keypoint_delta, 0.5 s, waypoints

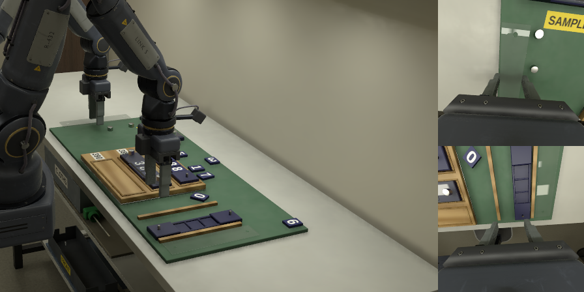R -95 620 1347, 0 100 0, 49 0 -87, 57. L -318 692 1944, 0 100 0, 49 0 -87, 48. Base. Camera 726, 2 36 93, 100 -6 0

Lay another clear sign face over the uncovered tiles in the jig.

R499501499499500504503500497 L560460420512500523488500477 B500500500
